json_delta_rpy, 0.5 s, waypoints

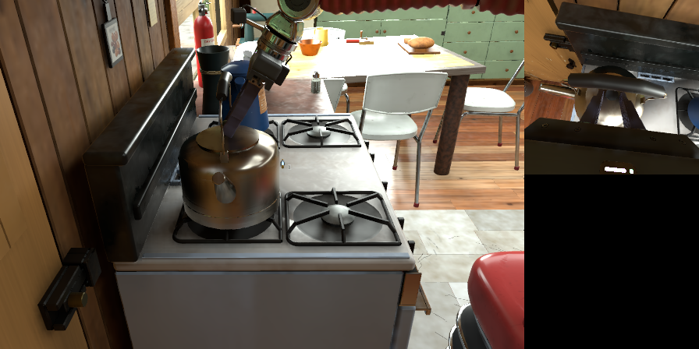R 179 720 217, 0 51 -86, 100 -1 0, 38. Camera -630 631 555, 87 3 -49, 2 -100 -2

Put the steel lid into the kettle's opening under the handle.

{"arm": {"position": {"x": 0.2, "y": -31.2, "z": 28.3}, "rotation": {"roll": -0.1, "pitch": 0.1, "yaw": 0.0}, "grip": 0.39}}
